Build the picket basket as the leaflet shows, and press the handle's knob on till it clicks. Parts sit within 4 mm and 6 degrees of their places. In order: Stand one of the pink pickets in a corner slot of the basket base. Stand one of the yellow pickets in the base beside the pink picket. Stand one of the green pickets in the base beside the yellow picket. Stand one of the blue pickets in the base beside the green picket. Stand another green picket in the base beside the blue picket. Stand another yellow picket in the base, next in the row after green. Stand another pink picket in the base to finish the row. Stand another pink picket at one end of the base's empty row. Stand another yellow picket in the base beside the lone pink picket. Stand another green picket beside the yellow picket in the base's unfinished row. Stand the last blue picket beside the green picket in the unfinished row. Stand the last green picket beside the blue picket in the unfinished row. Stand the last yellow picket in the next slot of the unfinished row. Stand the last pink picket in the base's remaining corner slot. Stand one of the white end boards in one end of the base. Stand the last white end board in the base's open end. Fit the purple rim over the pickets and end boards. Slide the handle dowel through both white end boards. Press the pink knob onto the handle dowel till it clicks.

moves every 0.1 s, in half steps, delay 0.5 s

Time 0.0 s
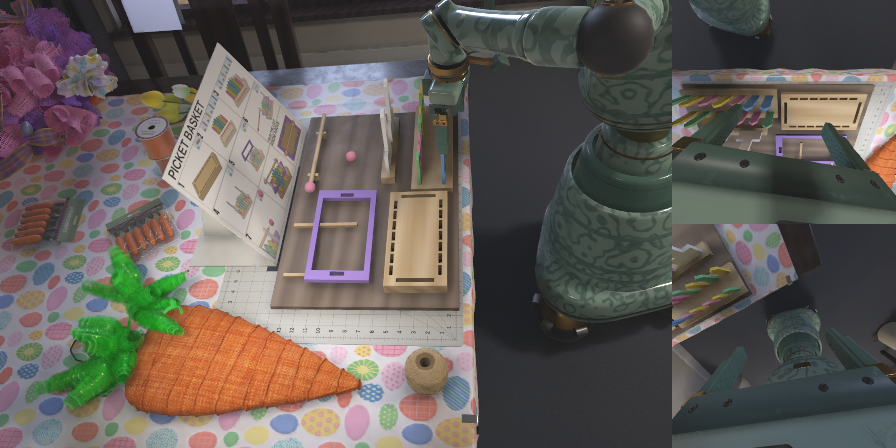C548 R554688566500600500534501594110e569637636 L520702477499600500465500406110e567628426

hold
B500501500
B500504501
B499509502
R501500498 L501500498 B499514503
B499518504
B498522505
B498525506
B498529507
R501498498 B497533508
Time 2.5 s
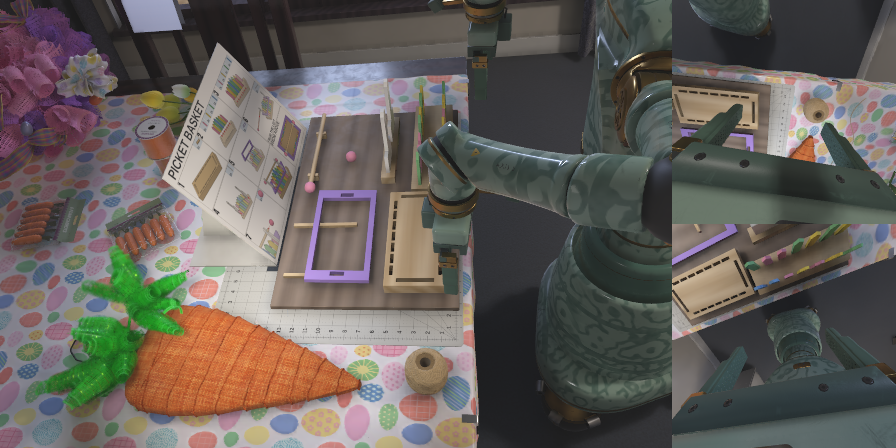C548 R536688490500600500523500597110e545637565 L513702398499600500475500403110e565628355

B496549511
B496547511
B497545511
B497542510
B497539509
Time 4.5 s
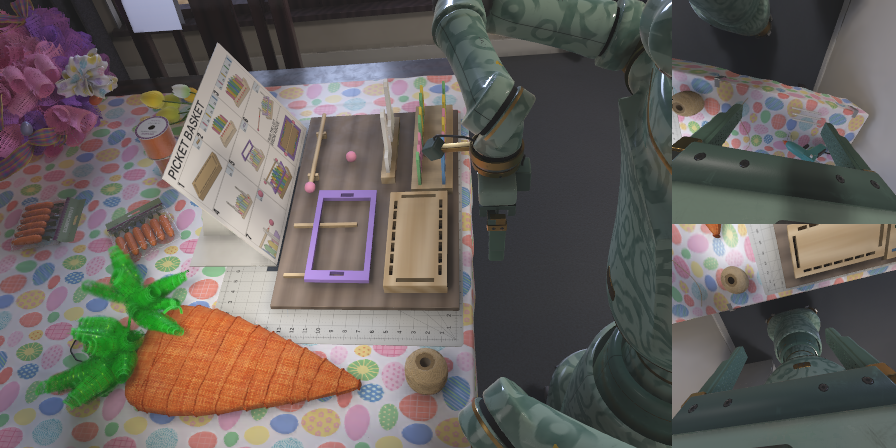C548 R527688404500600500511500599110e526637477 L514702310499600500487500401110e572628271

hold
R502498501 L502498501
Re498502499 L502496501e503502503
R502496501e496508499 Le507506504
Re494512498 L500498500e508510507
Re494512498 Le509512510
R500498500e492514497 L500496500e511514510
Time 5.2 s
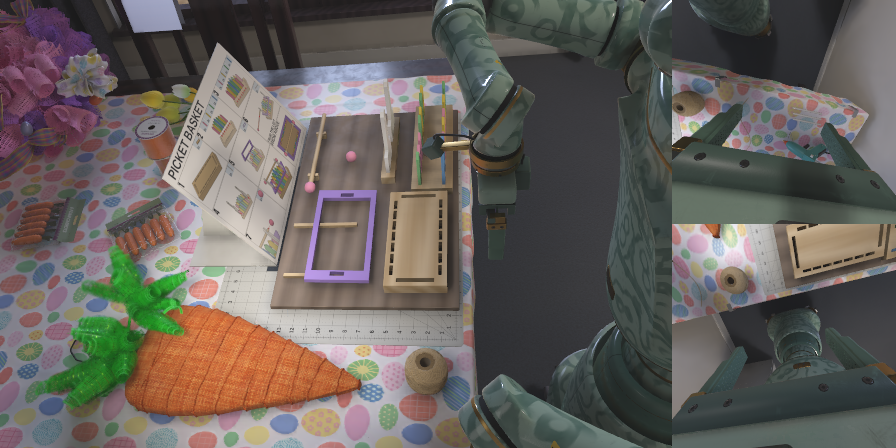C548 R527688405500600500511500599110e526637477 L514702311499600500487500401110e572628271

R500498500e492516497 Le511514512
Re492516497 Le511514512
R502500501e492516497 L500500500e509516511
R502502501e494514498 Le508514509
Re497510497 L500500500e506510508
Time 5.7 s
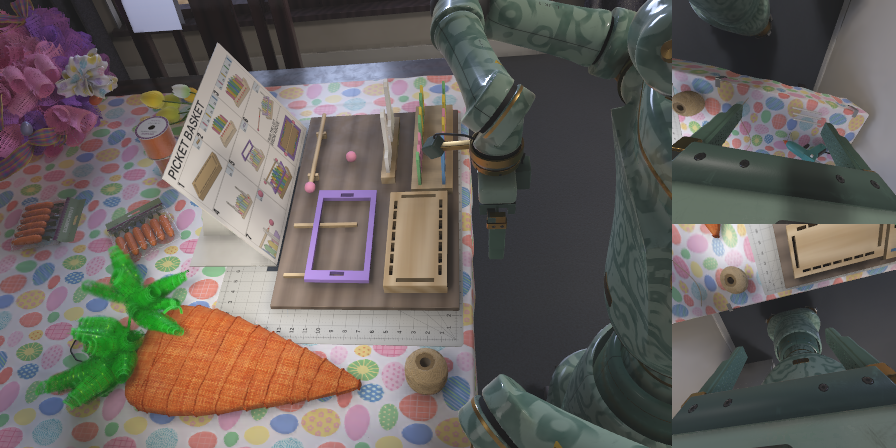C548 R527688405500600499511501599110e525640477 L515702311499600500487500401110e574630272

R500500500 Le503506505
L502500501
hold
hold
hold
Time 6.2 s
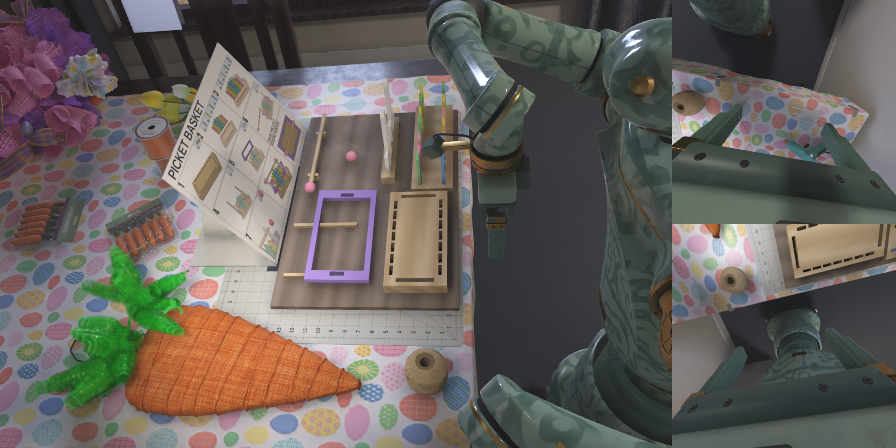C548 R527688405500600499511501599110e523644476 L514702311499600500488500401110e576634275

hold
L497500501
L491500501503500505500
L480500504504502512500
L466500507508504520500e501516490
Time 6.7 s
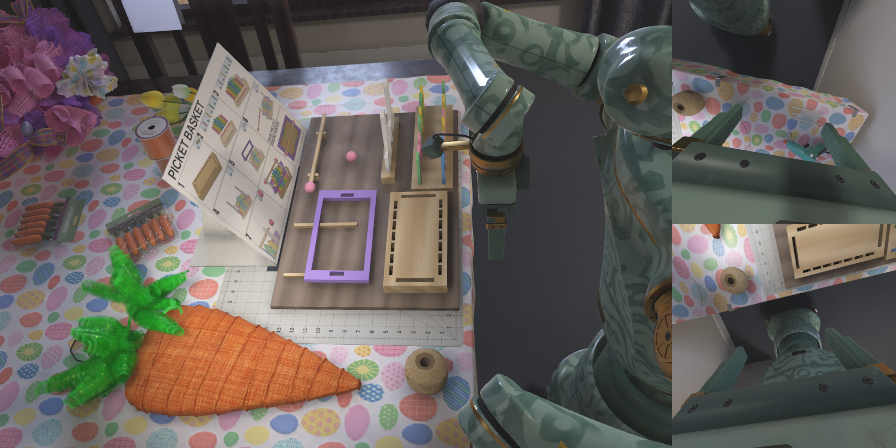C548 R527688405500600499511501599110e523645476 L515702311499600500487500401110e577635276

L452498511511504525500e499518489
L438494515513506532500e499528485
L424488519514508541500e498538480
L413478521518510548500e497544478
L405466525519514555500e495550477
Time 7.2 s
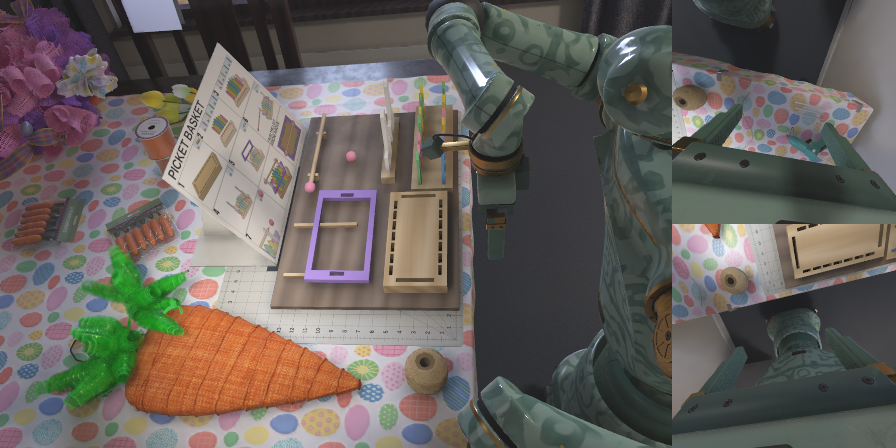C548 R527688405500600499511501599110e523645476 L511702311494600502486501401110e577637275

L397450531519516563500e491556478
L395432536519518570500e486560480
L402414541517522575500e482562484
L413396547515524581500e477566486
L427378554516526585500e470568490
